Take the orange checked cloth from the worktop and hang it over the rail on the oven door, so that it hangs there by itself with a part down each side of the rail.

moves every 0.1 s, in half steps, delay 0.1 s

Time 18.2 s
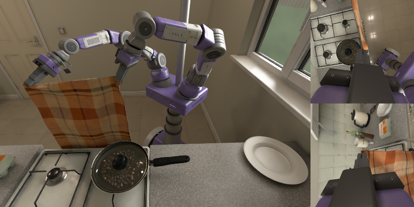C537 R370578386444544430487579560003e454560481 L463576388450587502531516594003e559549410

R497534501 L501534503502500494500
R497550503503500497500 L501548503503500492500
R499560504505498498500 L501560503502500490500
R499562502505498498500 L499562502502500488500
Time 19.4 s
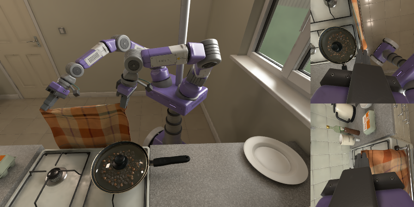C537 R369615389448555434490573568003e450565481 L463613390471596506531504595003e554556403

R498596512508500495500 L498598510503498480500
R499598515508500495500 L500598513503498480500
R501596522510498495500 L501596522505498481500
R499590532510498495500 L500592534504498482500
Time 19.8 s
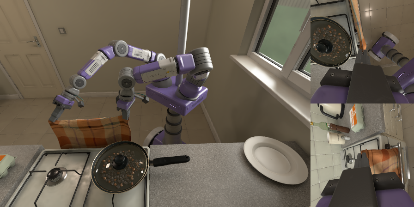C537 R369635391451561438493568573003e446572480 L463633393485599508531497595003e545563400

R498584546508500495500 L497586548504500484500
R499580561508500496500 L497580561502500488500e462530494
R498572576508500496500 L498572574502500490500
R499562585507500498500 L499564585501500492500
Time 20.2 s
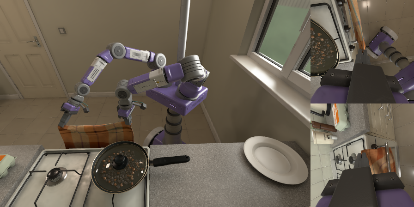C537 R369653402453566442495564577003e441576483 L462652404496599511529491595003e537569398

R498554593505502498500 L500558592
R497550595505502498500 L499554596501500496500
R498552593507502498500 L498556593
R500558587 L497562589501500496500
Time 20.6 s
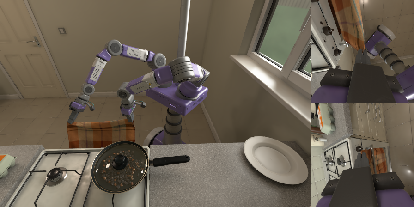C537 R368665422454569445496561579003e435575494 L462664423500599511529490595003e528572401

R498566580505502498500 L499570583501500496500
R498576576507502498500 L498576576501500496500e446542519
R499584568507502498500 L499584566503500497500
R499590559506502500500 L498592557503500497500
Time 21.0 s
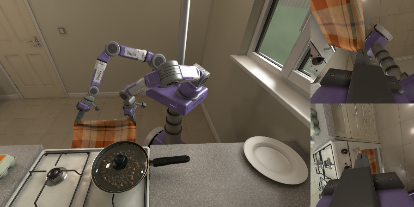C537 R368680439453572449498557582003e429580504 L461680440503599512529488595003e517578406

R498596551506502500500 L498594551501500496500
R499600544507502498500 L499598544
R499602538507502498500 L500600536501500496500
R500604530507502498500 L500604528501500496500e465582519
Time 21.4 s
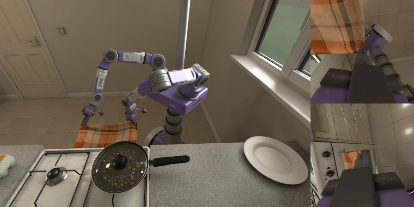C537 R368700449454575453499553585003e425593508 L461700451505599513528486595003e505590411

R500606517507502498500 L500606517501500496500
R498606506509504499500 L501606504501500496500
R501602492509504499500 L499600491501500496500
R502592482509502499500 L500592483501500496500
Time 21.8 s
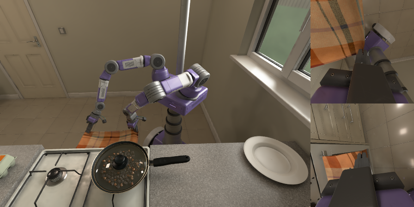C537 R367723452454578458501548587003e423611506 L461723454509599514528484595003e499608416

R502578484506502500500 L502578482501500496500
R499560485504502499500 L501560485
R499540491 L500540489501500498500
R500522494502502501500 L500524494
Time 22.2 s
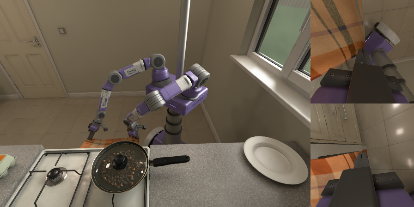C537 R368738448454580461503545589003e428628498 L461738450511598515527483595003e499624418

R501510498 L501512498
hold
hold
hold
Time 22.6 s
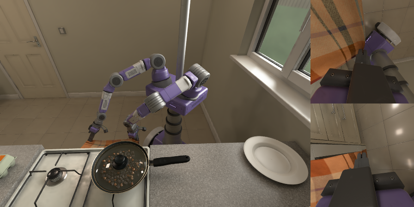C537 R368740448453580462503544590003e429632496 L461741450512598515527483595003e499627419

R500500500
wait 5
R500500500500498500540 L500500500500500500540
hold
hold
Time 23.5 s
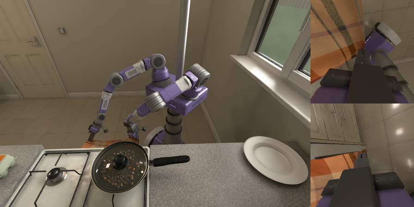C537 R368740448453580462503544590005e429632497 L461740450512598515527483595003e499627419

hold
hold
hold
hold
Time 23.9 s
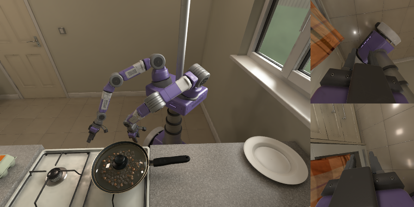C537 R368740448453580462502544590043e429632497 L461740450512598515527483595043e499627419

hold
R501498503500500500509 L499498502500500500509
R504496508 L498492506
R506488517500502500514 L498480512500500500514
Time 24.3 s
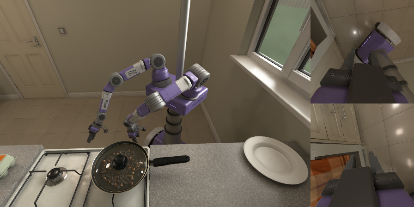C537 R368740448453580462503544590045e429632497 L461740450512598515527483595043e499627419

R511478534 L494466521
R516470544e481446523 L493454531e493464502
R518468549 L493448536
R518470543 L495452532
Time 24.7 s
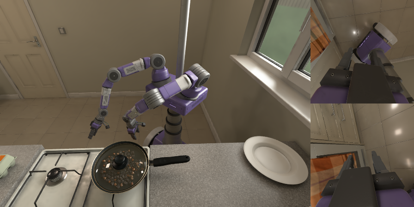C537 R371735456453580462503544590057e426624500 L460732455512598515527483595057e497621419

R512478532 L496466522
R508488520 L498482512
R504496508 L499492504
hold
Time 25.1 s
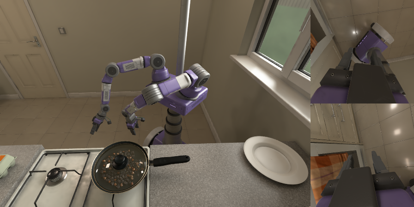C537 R373731462453580462503544590057e424616505 L459726459512598514527483595057e496615420

hold
hold
hold
hold
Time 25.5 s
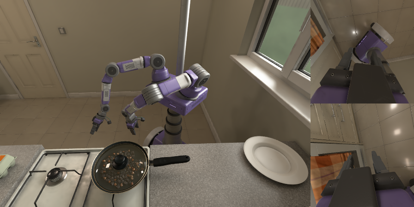C537 R373731462453580462503544590057e424616505 L459726459512598515527483595057e496615420

hold
hold
hold
hold
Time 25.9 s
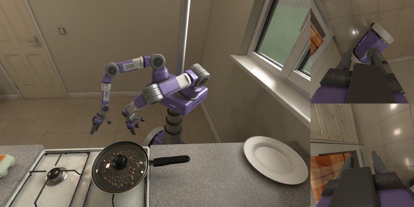C537 R373731462453580462503544590057e424616505 L459726459512598515527483595057e496615420

hold
hold
hold
hold
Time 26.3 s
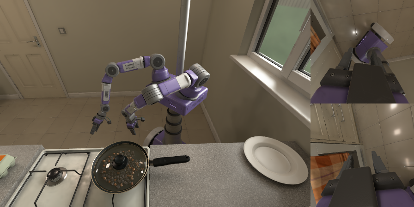C537 R373731462453580462503544590057e424616505 L459726459512598515527483595057e496615420

hold
hold
hold
hold
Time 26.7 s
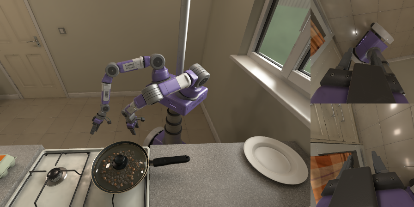C537 R373731462453580462503544590057e424616505 L459726459512598515527483595057e496615420

hold
hold
hold
hold
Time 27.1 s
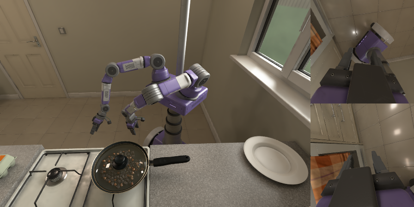C537 R373731462453580462503544590057e424616505 L459726459512598515527483595057e496615420

hold
hold
hold
hold
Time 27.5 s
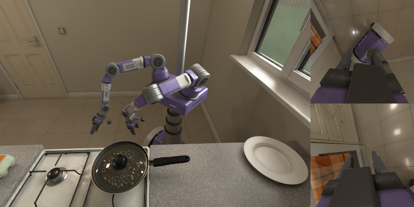C537 R373731462453580462503544590057e424616505 L459726459512598515527483595057e496615420

hold
hold
hold
hold
